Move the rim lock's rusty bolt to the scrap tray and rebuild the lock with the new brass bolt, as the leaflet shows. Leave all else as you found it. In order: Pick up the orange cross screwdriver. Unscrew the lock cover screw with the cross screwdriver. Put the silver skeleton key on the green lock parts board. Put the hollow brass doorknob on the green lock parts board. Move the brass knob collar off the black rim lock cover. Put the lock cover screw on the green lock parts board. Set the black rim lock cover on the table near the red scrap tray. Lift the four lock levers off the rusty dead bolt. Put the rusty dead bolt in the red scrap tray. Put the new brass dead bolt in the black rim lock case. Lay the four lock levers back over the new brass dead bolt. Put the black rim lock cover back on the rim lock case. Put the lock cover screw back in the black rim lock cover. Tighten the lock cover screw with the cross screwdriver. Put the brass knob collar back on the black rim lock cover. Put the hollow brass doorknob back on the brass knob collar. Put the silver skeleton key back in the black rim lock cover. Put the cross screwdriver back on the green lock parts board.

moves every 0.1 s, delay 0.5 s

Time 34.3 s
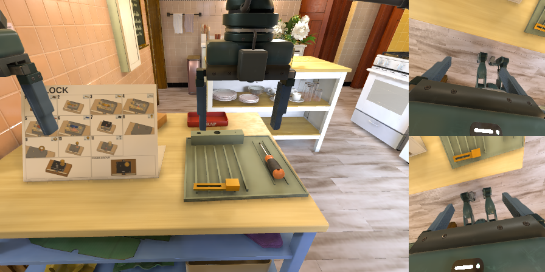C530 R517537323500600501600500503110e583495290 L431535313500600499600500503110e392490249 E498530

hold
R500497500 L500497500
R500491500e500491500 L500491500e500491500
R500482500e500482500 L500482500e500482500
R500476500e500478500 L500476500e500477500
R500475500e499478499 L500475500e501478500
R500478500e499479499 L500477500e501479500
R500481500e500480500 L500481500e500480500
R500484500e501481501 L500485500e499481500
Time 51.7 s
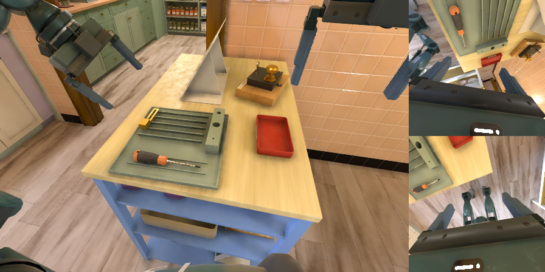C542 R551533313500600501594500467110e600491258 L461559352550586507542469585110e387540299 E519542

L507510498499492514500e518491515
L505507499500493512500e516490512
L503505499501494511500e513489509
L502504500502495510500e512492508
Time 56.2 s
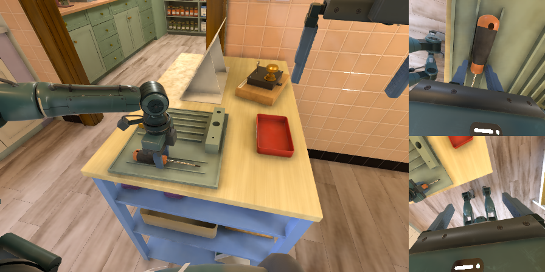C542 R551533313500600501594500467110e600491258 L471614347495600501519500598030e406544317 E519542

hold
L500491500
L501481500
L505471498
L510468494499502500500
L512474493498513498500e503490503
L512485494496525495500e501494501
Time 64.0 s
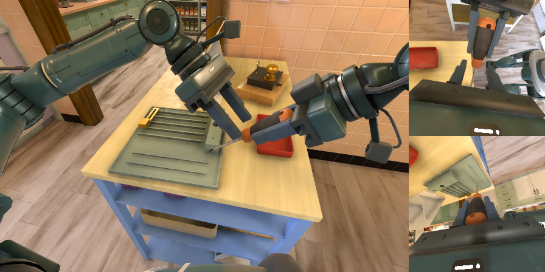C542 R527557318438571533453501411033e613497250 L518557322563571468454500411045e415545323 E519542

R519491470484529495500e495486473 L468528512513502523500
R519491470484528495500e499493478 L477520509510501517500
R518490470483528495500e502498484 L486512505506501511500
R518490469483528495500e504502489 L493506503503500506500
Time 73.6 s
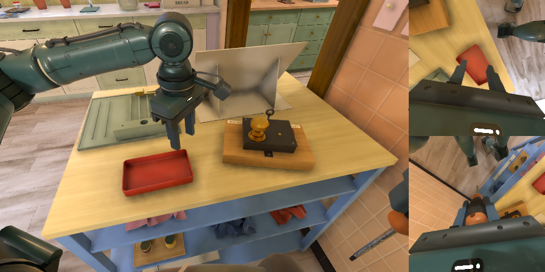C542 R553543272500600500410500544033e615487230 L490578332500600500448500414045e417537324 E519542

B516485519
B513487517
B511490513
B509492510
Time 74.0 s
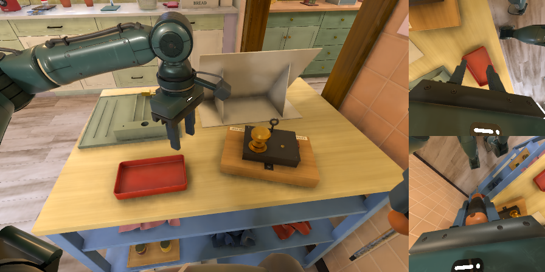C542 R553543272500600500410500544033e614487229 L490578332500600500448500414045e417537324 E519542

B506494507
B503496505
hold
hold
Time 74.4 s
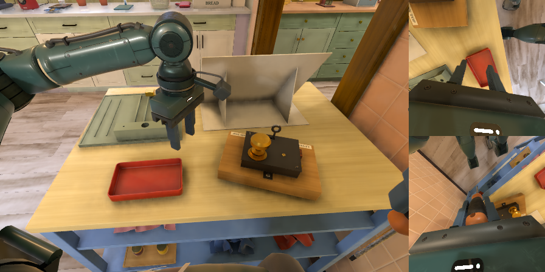C542 R553543272500600500410500544033e614487228 L490578332500600500448500414045e417537324 E519542

hold
hold
R498506501500499500500 L509500502500499500483
R495512501500497500500 L519499506500498500500
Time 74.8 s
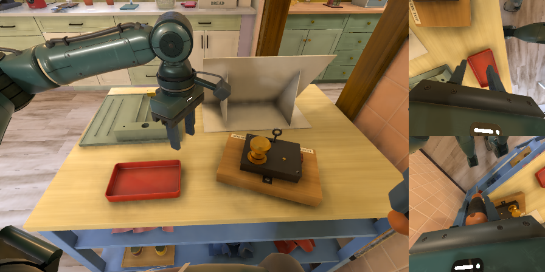C542 R553543272500600500410500544033e613487227 L490578332500600500448500414045e417537324 E519542

R494517502500495500500 L531499510500497500500
R493520502500495500500 L541498512500496500500
R494516502500496500500 L547498514500495500500
R496511501500497500500 L549498515500495499500
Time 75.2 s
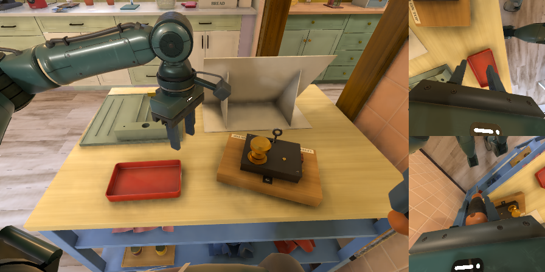C542 R553543272500600500410500544033e613487228 L490578332500600500449500414045e418537325 E519542

R498506501 L551498515500495499500
L551498515501495500500
L551499515501495500500e551492497
Re500499498 L551499515500495499500
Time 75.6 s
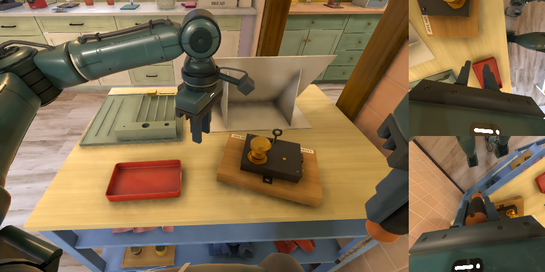C542 R550551273500600500408500538033e612488233 L505577336499600500453499412028e435536330 E519542

L551499515500494499500
L547501514501494499500
L537511512501496500500
L524518508
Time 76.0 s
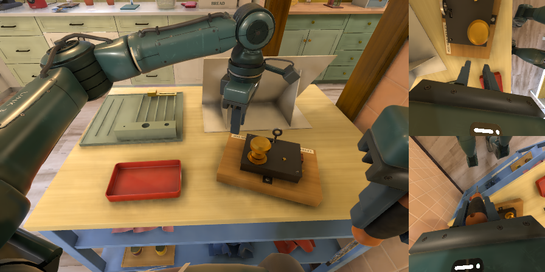C542 R550553273500600500407500536033e612488234 L527576343499600500460499408028e458534330 E519542

L512519504
L503515502
L500509501
hold
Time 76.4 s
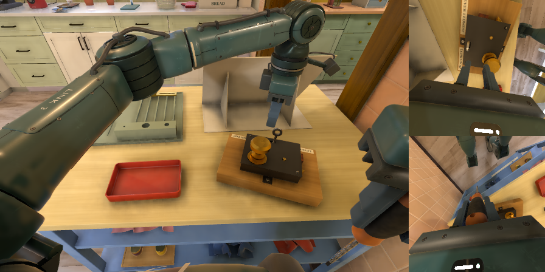C542 R550553273500600500407500536033e612487234 L548577349500600500468500405028e480533324 E519542

hold
hold
hold
hold
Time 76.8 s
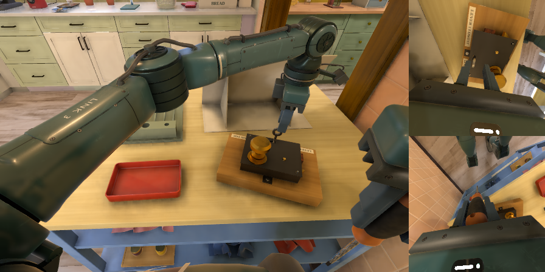C542 R550553273500600500407500536033e612487234 L553584351500600500468500405028e484536323 E519542

hold
L499503504
L498506507
L498511505
L499513502
L500512500
L500510500
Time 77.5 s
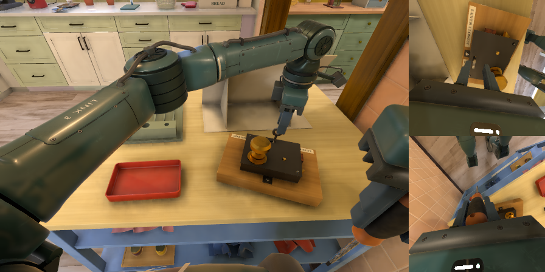C542 R550553273500600500407500536033e612487234 L553585351500600500468500405028e484536323 E519542

L500506500
L500501500500500499500
hold
L500500500
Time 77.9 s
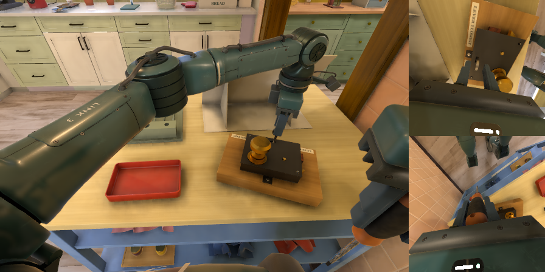C542 R550553273500600500407500536033e612487234 L552589353500600500468500405028e484539323 E519542

hold
L500500500500500500471
hold
hold
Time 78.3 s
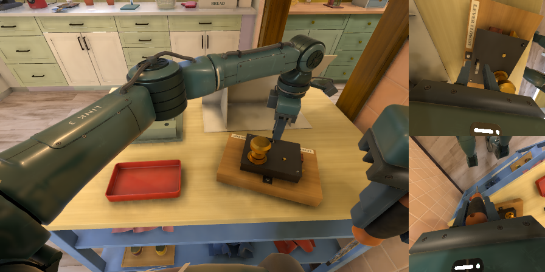C542 R550553273500600500407500536033e612487234 L552591353500600500468500405028e483540324 E519542

hold
hold
hold
hold
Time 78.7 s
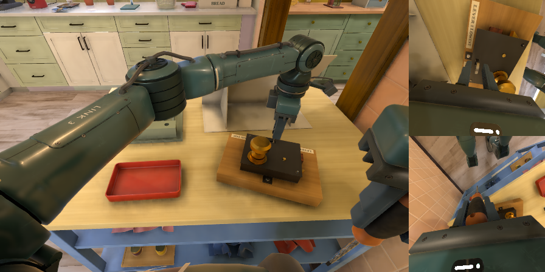C542 R550553273500600500407500536033e612487234 L552591353501600500468500405016e483540324 E519542

hold
L500493500
L500487500
L500484500
L500482500
L500479499
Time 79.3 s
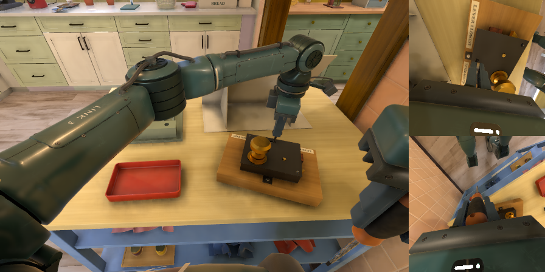C542 R550553273500600500407500536033e612487234 L552591353501600500468500405004e483540324 E519542

L500475499
L499466500
L496458501500499501500e503475495
L482460502500496501500e486477502
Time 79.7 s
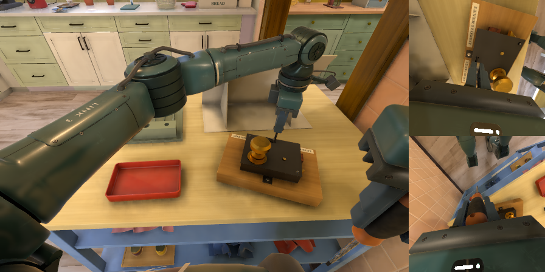C542 R550553273500600500407500536033e612487234 L552586353501600500468500405004e483537323 E519542

L467468504500492500500e468485511
L455482508499488499500e455495516
L450494508499487500500e451502515
L447500508500487500500e447503512
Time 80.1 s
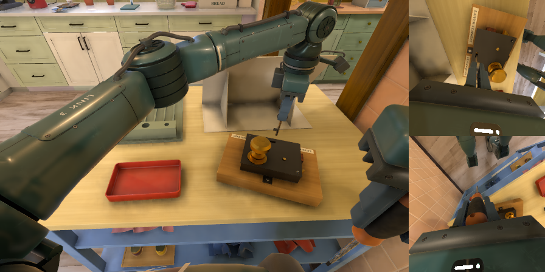C542 R550553273500600500407500536033e612487234 L552573353501600500469500405004e484529322 E519542

L448501507500487500500e447496506
L447500508499486501500e451495502
L448499509499486501500e455498499
L449500511500486500500
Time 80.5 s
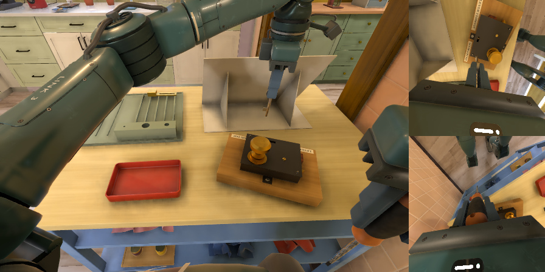C542 R550553273500600500407500536033e612488234 L537561355501600500482500402004e466526328 E519542

L448500512500486500500
L448501513500487500500
L450501515500487500500
L450500517500487501500
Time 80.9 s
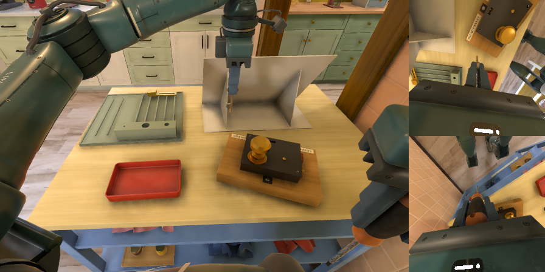C542 R550553273500600500407500536033e612487234 L514561359500600500502500400004e444525329 E519542

L450499519500488501500e473500490
L452500520500488500500e476499490
L453501521500487500500e480501491
L454507521500486500500e483503492
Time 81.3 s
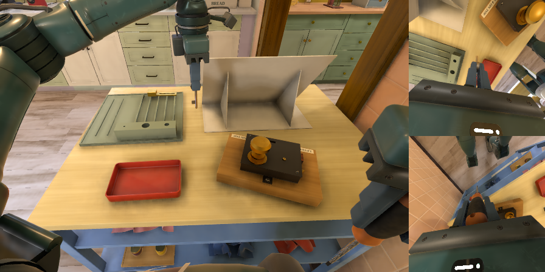C542 R550553273500600500407500536033e612487234 L491562364501600500523500403004e427527327 E519542

L458516520500487500500
L472530514500492500500
R500499500 L486542507
L496542502
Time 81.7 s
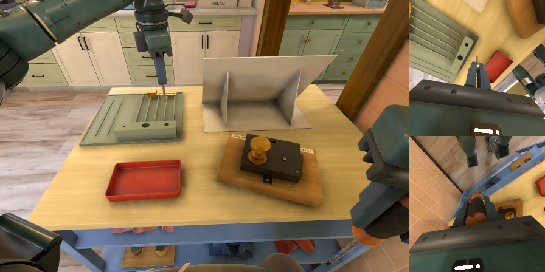C542 R550553273500600500407500536033e612488234 L469562373500600500541500409004e416528322 E519542

L499536500
L501526500
L501517500
L500508500
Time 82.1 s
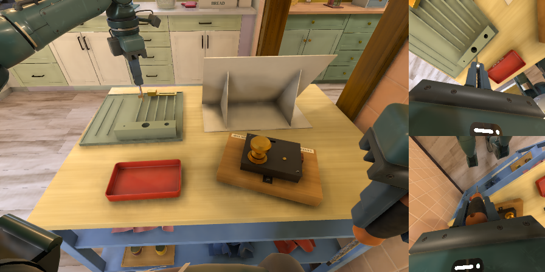C542 R550553273500600500407500536033e612487233 L454571380501600500555499416004e411533320 E519542

hold
hold
hold
hold
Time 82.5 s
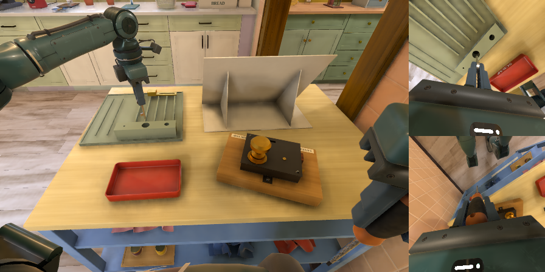C542 R550553273500600500407500536033e612487233 L454585380500600500555500416004e409537320 E519542

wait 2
L497503499503499496500
L494506497506499493500
L493509497506499491500
L495511497506499491500
L497513498505500492500
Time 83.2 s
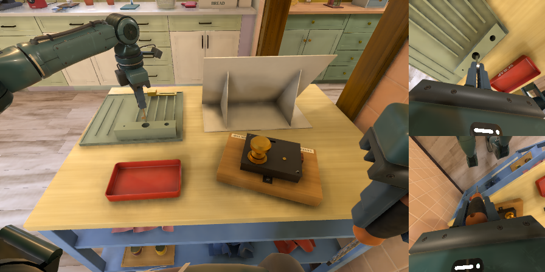C542 R550553273500600500407500536033e612487233 L454587380500600500555500416004e409538320 E519542

L498513499505500492500
L498513499505500492500
L498513498505500492500
L498513498506500491500
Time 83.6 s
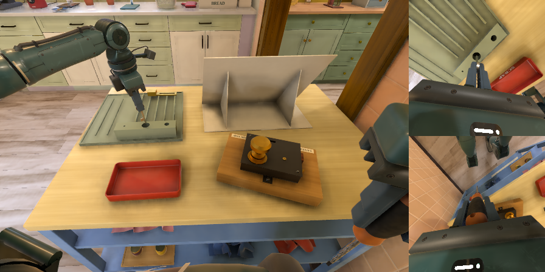C542 R550553273500600500407500536033e612487234 L451590379511599507556500417004e400540313 E519542

L497512499507500490500
L497510499507500490500
L498508498506500491500
L498505499504500494500
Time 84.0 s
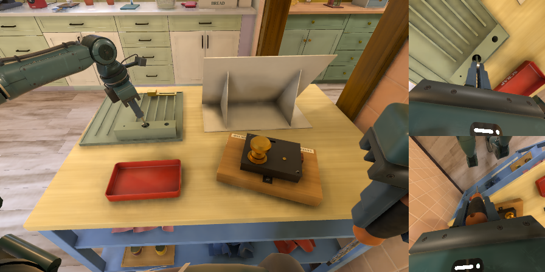C542 R550553273500600500407500536033e612487233 L450596378522596515556500417004e394543308 E519542

hold
hold
hold
L500500500
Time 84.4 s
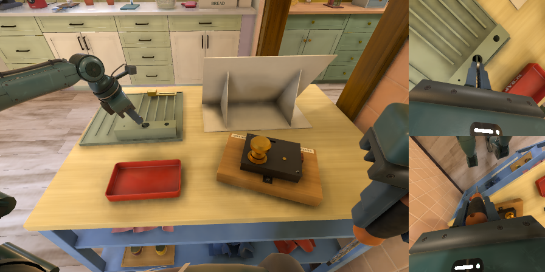C542 R550553273500600500407500536033e612487233 L449601377536590525556500417004e388544301 E519542

L500502500
L501503500
L501503500
L500502500
hold
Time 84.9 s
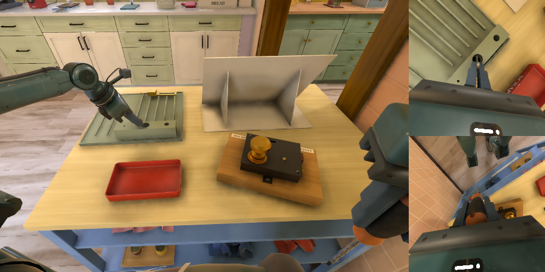C542 R550553273500600500407500536033e612487233 L449601377539588527556500417004e388545300 E519542

hold
L500502500500500500524
hold
L500501500
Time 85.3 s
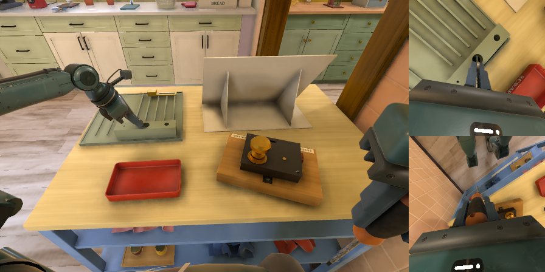C542 R550553273500600500407500536033e612487234 L449602377539588527556500417004e388545300 E519542

hold
hold
hold
hold
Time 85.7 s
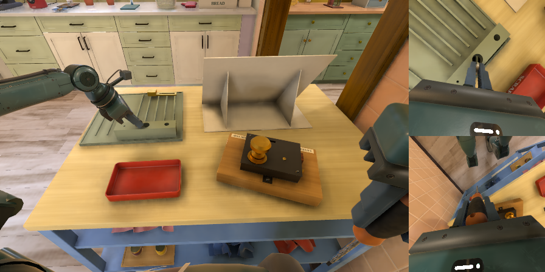C542 R550553273500600500407500536033e612487233 L449603377539588527556500417016e388545300 E519542

hold
L496492497
L493482495
L493472495
L496465496e496490496
L501456497e499489499
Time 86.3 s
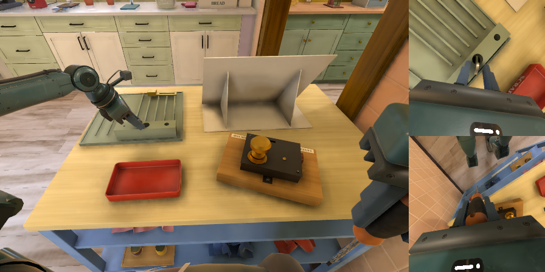C542 R550553273500600500407500536033e612487233 L449603377539588527556500417028e388545300 E519542

L509453496500501501540
L524463490499506504500
L537478484499512507500
L546490481499514508500
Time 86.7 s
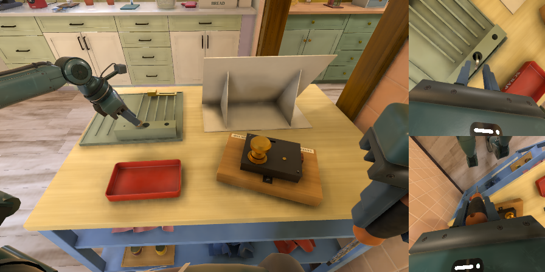C542 R550553273500600500407500536033e612487234 L447594375539588527556500417028e385542297 E519542

Re500501500 L548497480499514508500e523495526
L549499480499514508500e527493527
L550499480499513508500
L549500479498513508500
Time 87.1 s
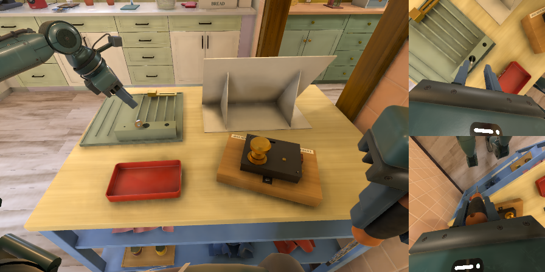C542 R550553273500600500407500536033e612488234 L454577372537590524551502414044e389540302 E519542

L549500479498514507500
L550499479499514507500
L549499480499514508500
L549499480499514508500e548491520
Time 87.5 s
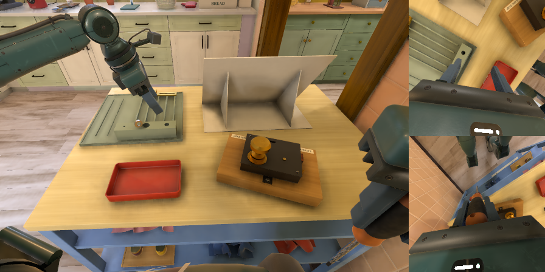C542 R550553273500600500407500536033e612488234 L475575363530594515531505405068e400537313 E519542

L550499480499514508500e553490517
L549499480498513507500e555491513
L549499479498514508500e556490508
L547500480499516509500
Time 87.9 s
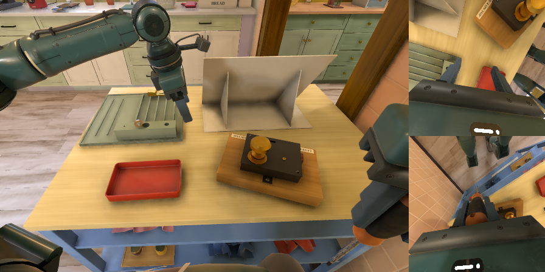C542 R550553273500600500407500536033e612487234 L496574354521597508510506401068e419535325 E519542

L544501481499516509500
L535509485499511506500
L524518491
L513520496
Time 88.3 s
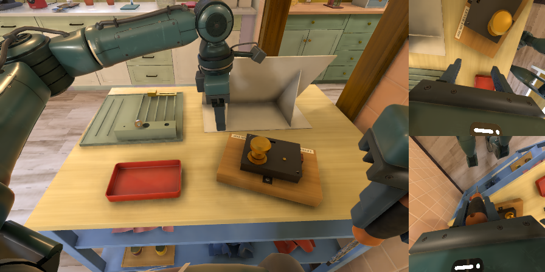C542 R550553273500600500407500536033e612488234 L518574345510599502488503401068e443531330 E519542

L504516499
L500509500
hold
hold
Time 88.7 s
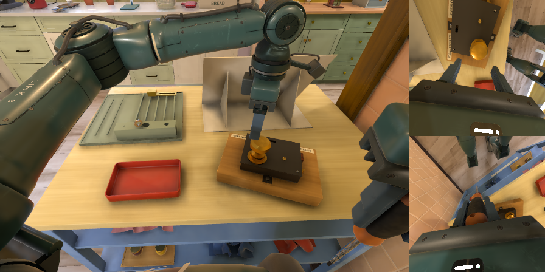C542 R550553273500600500407500536033e612487234 L535576338499600500469499405068e462531330 E519542

hold
hold
hold
hold
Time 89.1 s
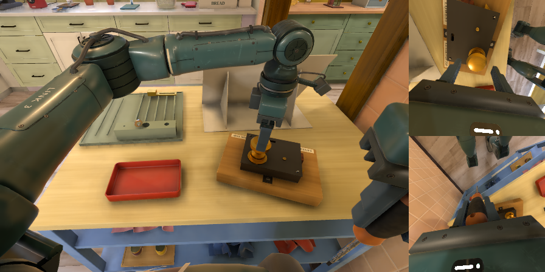C542 R550553273500600500407500536033e612487234 L537582337500600500469500405068e463533330 E519542

L500505500
L500511500
L500515500
L500515500500499500500
L500513500
L500510500
L500506500
hold
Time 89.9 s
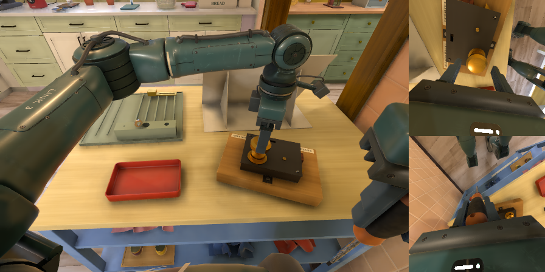C542 R550553273500600500407500536033e612487233 L537585337500600500469500405068e463535330 E519542

hold
L500499500500500500460
L500500500500500500460
L500500500500500500460
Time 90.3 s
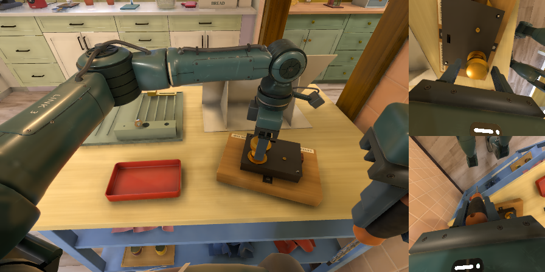C542 R550553273500600500407500536033e612487233 L537590337500600500470500405068e463538330 E519542

L500500500500500500460
L500500500500500500460
L500500500500500500490
L500500500500500500490
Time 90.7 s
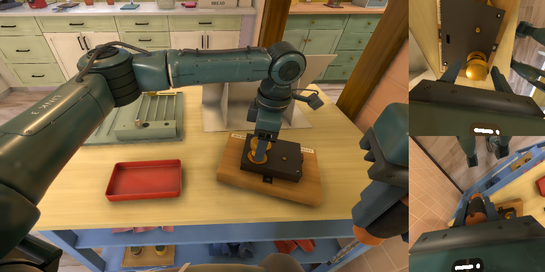C542 R550553273500600500407500536033e612487233 L537590337500600500470500405059e463538330 E519542

L500500500500500500490
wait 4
L500493500e500494500
L500487500e500491500
Re500500499 L500483500e499490500
L500483500e500491499
L500481500e501492499
